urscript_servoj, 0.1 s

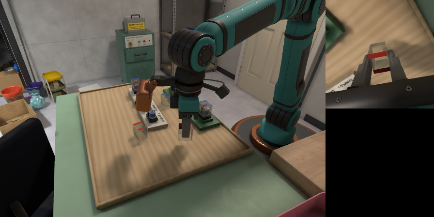R joints -31 15 86 0 78 41, 702 392 906, 0 0 -100, 17 99 0, 29. Camera 816 833 1263, -9 -84 -54, -99 11 0
servoj([-0.5494, 0.2697, 1.5053, -0.0013, 1.3647, 0.7169])
rq_move(187)

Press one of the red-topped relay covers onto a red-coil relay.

servoj([-0.5083, 0.1993, 1.5094, -0.0007, 1.4327, 0.9550])
rq_move(201)
